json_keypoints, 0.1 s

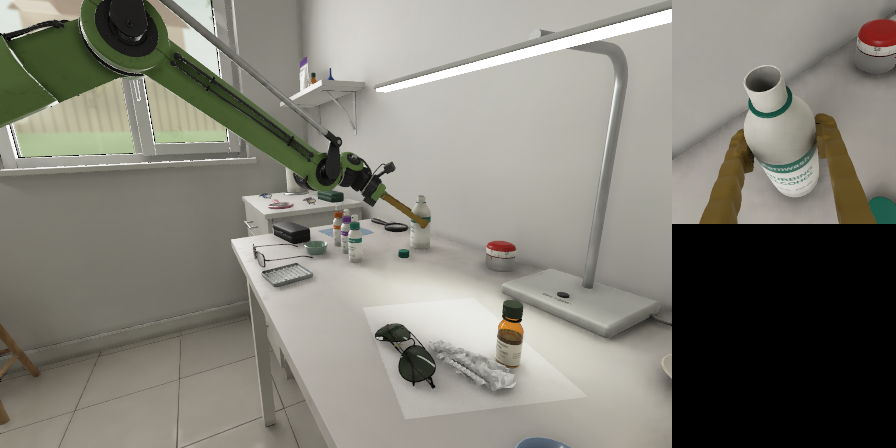R 884 -691 85, 21 -78 -59, -97 -25 0, 53. Camera -12 -766 293, 91 34 -24, 34 -94 -4
{"arm": {"points": [859.4, -596.8, 155.2, 919.6, -681.5, 85.1, 849.3, -700.1, 84.8]}}

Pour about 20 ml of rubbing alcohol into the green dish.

{"arm": {"points": [862.4, -582.1, 179.6, 921.4, -667.7, 110.6, 855.3, -684.5, 108.6]}}
